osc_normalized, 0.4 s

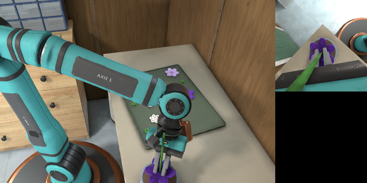R 335 -325 112, -29 -30 -91, -71 71 -1, 14. Camera 129 -660 785, 28 68 -67, 93 -38 -1

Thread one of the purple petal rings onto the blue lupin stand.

[-0.001, -0.002, -0.051, 0.000, 0.000, 0.000, 0.55]
